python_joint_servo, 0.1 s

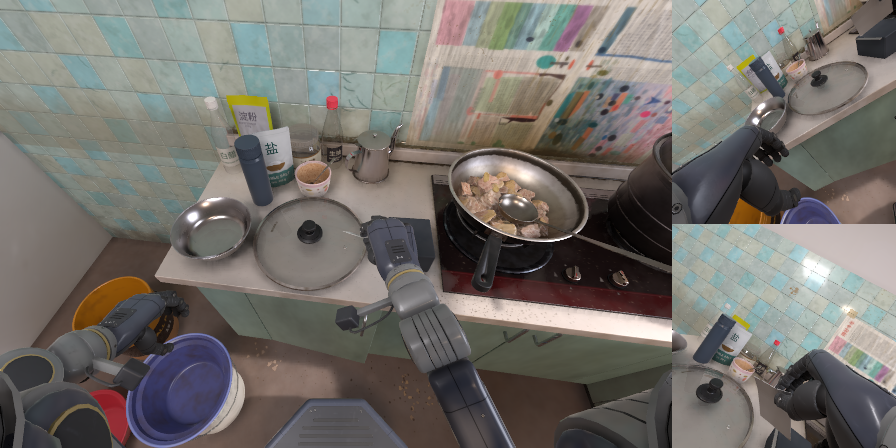R joints -13 -17 -16 131 -28 -40 25, 427 -62 1008, 62 16 -77, 76 10 64, 0, tips 15 42 124, 21 55 125, 4 52 125, -12 49 122, -28 51 109. L joints 21 -18 35 136 47 -94 -41, 279 300 927, 8 -9 -99, -99 8 -9, 46, tips 15 -16 125, 21 -78 126, 4 -78 125, -13 -78 122, -27 -80 109. Torso joints 613. Base. Head 0 52. Camera 106 0 1467, 61 0 -79, 0 -100 0
right.servo_j([-0.234, -0.302, -0.282, 2.288, -0.496, -0.705, 0.440])
right.gripper.move(0.000)
right.move_thumb(0.015, 0.042, 0.124)
right.move_index(0.021, 0.055, 0.125)
right.move_middle(0.004, 0.052, 0.125)
right.move_ring(-0.012, 0.049, 0.122)
right.move_little(-0.028, 0.051, 0.109)
left.servo_j([0.368, -0.316, 0.603, 2.373, 0.820, -1.645, -0.709])
left.gripper.move(0.046)
left.move_thumb(0.015, -0.016, 0.125)
left.move_index(0.021, -0.078, 0.126)
left.move_middle(0.004, -0.078, 0.125)
left.move_ring(-0.013, -0.078, 0.122)
left.move_little(-0.027, -0.080, 0.109)
torso.move(0.613)
base.move(0.000, 0.000, 0.000)
head.move(-0.001, 0.909)

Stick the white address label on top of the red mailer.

right.servo_j([-0.307, -0.318, -0.092, 2.314, -0.078, -0.700, 0.148])
right.move_thumb(0.016, 0.053, 0.120)
right.move_index(0.020, 0.048, 0.123)
right.move_middle(0.004, 0.050, 0.124)
right.move_ring(-0.012, 0.048, 0.122)
left.gripper.move(0.047)
